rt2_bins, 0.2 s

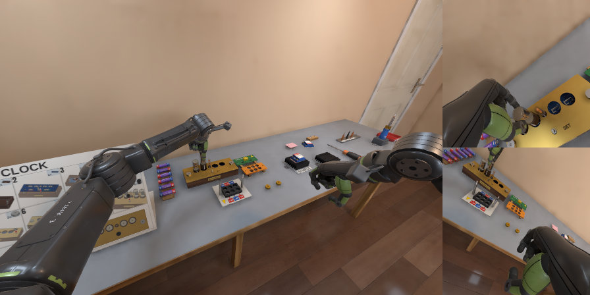R 481 -197 977, -1 -1 -100, 86 51 -1, 17, tips 17 24 106, 17 70 108, 6 44 74, -10 41 66, -22 39 60. L 685 231 915, 1 0 -100, -84 -55 0, 12, tips 15 -28 125, 15 -66 126, 7 -45 62, -10 -42 56, -22 -41 51. Base. Camera 111 18 1326, 84 18 -52, 21 -98 0

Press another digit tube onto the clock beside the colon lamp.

0 128 128 128 128 128 128 208 128 128 128 128 128 128 128 128 128 128 128 128 128 128 128 128 128 127 128 128 128 255 128 128 128 128 128 128 128 128 128 128 128 128 128 128 128 128 128 128
